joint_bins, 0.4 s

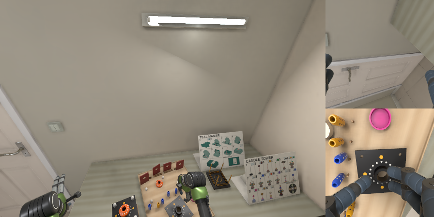R joints 0 1 109 18 -78 151, 511 -195 128, -6 -3 -100, -87 -50 7, 22, tips 0 -21 145, 12 19 147, -12 19 147. L joints 25 0 130 0 -109 -1, 525 428 300, 80 37 -47, -43 -20 -88, 126, tips 0 75 145, 12 -74 147, -12 -74 147. Torso joints 689. Base. Head -8 27. Camera 127 -11 944, 88 -12 -46, -13 -99 0

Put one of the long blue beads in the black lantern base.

128 128 128 128 128 128 46 128 128 128 128 128 128 128 128 128 128 128 128 128 128 128 255 128 128 128 128 128 128 128 128 128 128 165 136 131 128 128
